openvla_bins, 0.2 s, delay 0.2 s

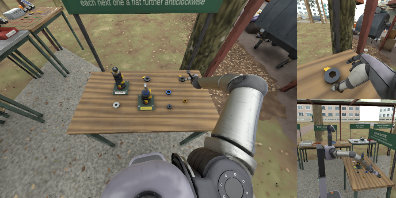R 314 -168 796, -39 -8 92, 83 -47 31, 49, tips 12 -3 105, 12 81 105, 5 37 62, -8 34 55. Base. Head -11 57. Camera 627, 0 -55 -84

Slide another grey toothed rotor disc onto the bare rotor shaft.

121 127 144 128 128 128 129 128 128 128 128 129 128 128 128 128 127 128 128 128 128 128 128 128
